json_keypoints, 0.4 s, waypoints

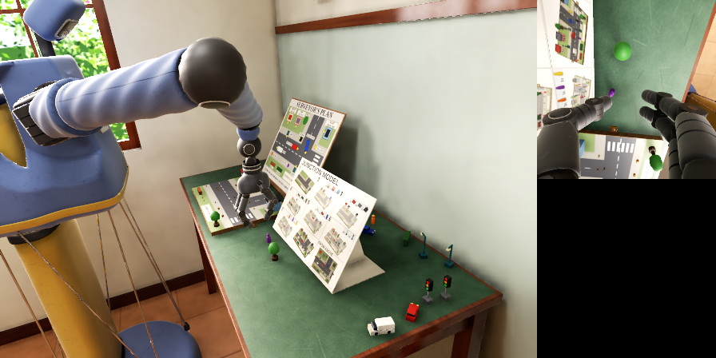R 592 -262 124, -1 1 -100, -99 -13 1, 47, tips 0 -35 176, 15 34 178, -15 34 178. Base. Camera 384 -1256 702, 23 89 -39, 95 -29 -10
{"arm": {"points": [592.6, -262.7, 244.2, 624.5, -257.4, 123.9, 558.5, -266.3, 124.5], "thumb": [0.0, -35.3, 176.5], "index": [15.2, 33.9, 178.2], "middle": [-15.2, 33.7, 178.4]}, "base": [0.0, 0.0, 0.000]}

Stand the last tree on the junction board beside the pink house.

{"arm": {"points": [614.6, -343.8, 222.7, 647.1, -338.7, 102.7, 581.5, -348.7, 102.8], "thumb": [0.0, -35.5, 176.4], "index": [15.2, 33.6, 178.1], "middle": [-15.2, 33.8, 178.4]}}
